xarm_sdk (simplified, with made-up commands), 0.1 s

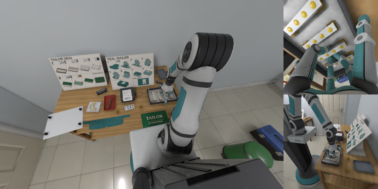R 467 -144 824, 0 -1 -100, -1 -100 1, 17, tips 0 -17 147, 100 -32 140, 10 13 147, -10 13 146, -100 -33 140. Base. Head -11 55. Camera 12 172 1547, 56 -11 -82, -20 -98 0
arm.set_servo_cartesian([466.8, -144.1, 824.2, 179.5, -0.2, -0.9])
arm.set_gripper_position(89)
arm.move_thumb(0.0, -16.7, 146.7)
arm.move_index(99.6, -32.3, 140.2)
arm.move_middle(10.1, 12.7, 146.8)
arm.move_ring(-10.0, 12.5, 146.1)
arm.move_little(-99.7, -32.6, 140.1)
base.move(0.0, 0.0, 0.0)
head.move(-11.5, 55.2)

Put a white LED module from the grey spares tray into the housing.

arm.set_servo_cartesian([467.8, -143.0, 822.5, 178.2, -0.4, -1.0])
arm.set_gripper_position(11)
arm.move_thumb(0.0, -7.6, 142.1)
arm.move_index(99.5, -32.2, 140.7)
arm.move_middle(7.7, 5.4, 143.4)
arm.move_ring(-8.8, 6.6, 143.2)
arm.move_little(-99.6, -32.5, 140.6)
base.move(-0.1, -0.1, 0.0)
